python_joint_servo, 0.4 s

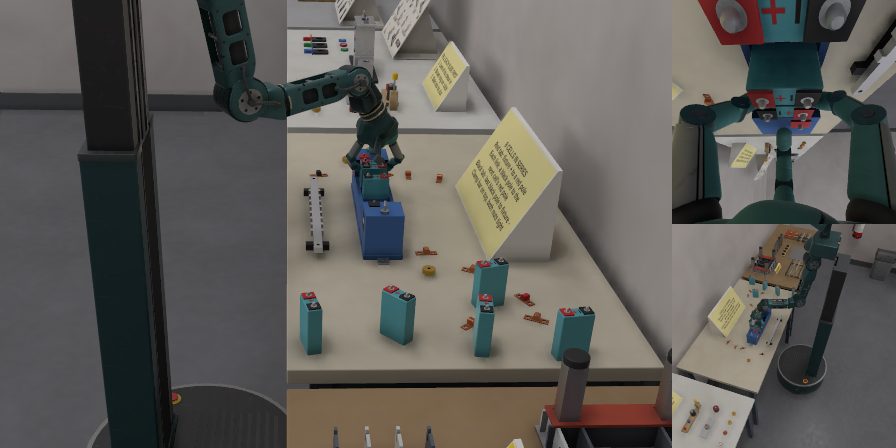R joints -28 3 94 -10 -63 -109, 419 242 106, 1 54 -84, -85 44 27, 53, tips 0 -40 153, 37 21 153, -19 11 148. Torso joints 830. Base. Camera 216 -1639 856, 6 90 -44, 100 -5 3
arm.servo_j([-0.494, 0.047, 1.639, -0.171, -1.104, -1.895])
arm.gripper.move(0.053)
arm.move_thumb(0.000, -0.040, 0.153)
arm.move_index(0.037, 0.021, 0.153)
arm.move_middle(-0.019, 0.011, 0.148)
torso.move(0.830)
base.move(0.000, 0.000, 0.000)

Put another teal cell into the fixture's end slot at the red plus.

arm.servo_j([-0.494, 0.047, 1.694, -0.167, -1.158, -1.905])
arm.gripper.move(0.075)
arm.move_thumb(0.000, -0.047, 0.153)
arm.move_index(0.043, 0.025, 0.153)
arm.move_middle(-0.036, 0.021, 0.152)
